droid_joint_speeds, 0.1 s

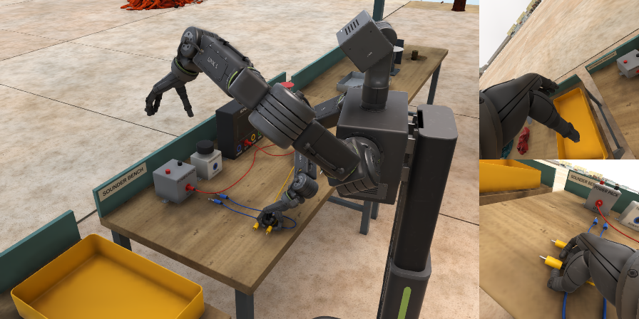R joints 53 38 -115 122 -10 -69 132, 343 -37 0, 4 41 -91, 99 -10 0, 14, tips 14 21 91, 14 58 91, 5 37 62, -8 34 55, -18 32 50. L joints -29 138 56 93 108 -72 43, 528 212 536, 0 0 -100, -100 0 0, 81, tips 13 10 103, 18 -89 104, 3 -90 105, -11 -90 102, -24 -88 86. Torso joints 795. Base. Camera 44 1099 973, 28 -81 -50, -95 -31 -3

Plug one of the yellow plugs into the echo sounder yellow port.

[-0.01, 0.01, 0.01, 0.00, -0.01, 0.01, 0.00, 0.83, 0.000, 0.000, 0.000, 0.000, 0.000, 0.000, 0.000, 0.000, 0.000, 0.000, 0.000, 0.000, 0.000, 0.000, 0.000, 0.00, 0.00, 0.00, 0.00, 0.00, 0.00, 0.00, 0.00, 0.000, 0.000, 0.000, 0.000, 0.000, 0.000, 0.000, 0.000, 0.000, 0.000, 0.000, 0.000, 0.000, 0.000, 0.000, 0.000, 0.000, 0.000, 0.00]
